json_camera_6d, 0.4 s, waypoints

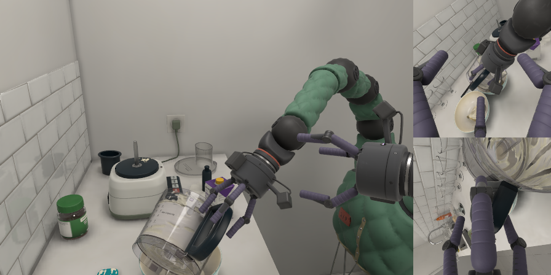R 19 168 640, -66 73 -19, 7 32 94, 74. L 174 40 551, -76 -8 65, 64 -27 71, 102. Camera 600, 0 -94 -34
{"right": {"position": [0.019, 0.168, 0.640], "rotation": [-0.749, -0.607, 0.264, 0.074, 0.320, 0.945], "gripper": 0.074}, "left": {"position": [0.174, 0.040, 0.551], "rotation": [-0.118, -0.958, -0.260, 0.644, -0.273, 0.714], "gripper": 0.102}}

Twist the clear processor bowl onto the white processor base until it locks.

{"right": {"position": [0.020, 0.169, 0.640], "rotation": [-0.750, -0.602, 0.273, 0.088, 0.318, 0.944], "gripper": 0.034}, "left": {"position": [0.174, 0.039, 0.552], "rotation": [-0.117, -0.959, -0.259, 0.644, -0.272, 0.715], "gripper": 0.102}}
